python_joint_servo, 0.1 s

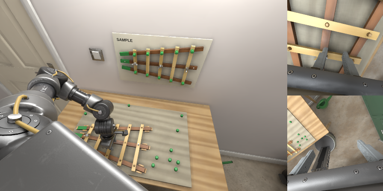R joints -29 140 46 109 -77 41 146, 455 -359 538, 0 0 -100, 0 -100 0, 110. L joints 56 60 -107 124 -57 -39 -102, 276 352 57, 1 0 -100, -93 -38 -1, 38. Torso joints 925. Base. Head 33 47. Camera 119 43 781, 58 37 -73, 54 -84 0
right.servo_j([-0.511, 2.445, 0.795, 1.908, -1.349, 0.708, 2.549])
right.gripper.move(0.110)
left.servo_j([0.986, 1.040, -1.862, 2.166, -1.001, -0.679, -1.784])
left.gripper.move(0.038)
torso.move(0.925)
base.move(0.000, 0.000, 0.000)
head.move(0.571, 0.813)

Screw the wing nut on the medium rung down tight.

right.servo_j([-0.510, 2.444, 0.796, 1.910, -1.349, 0.708, 2.551])
left.servo_j([0.955, 1.099, -1.859, 2.181, -0.959, -0.683, -1.746])
left.gripper.move(0.037)
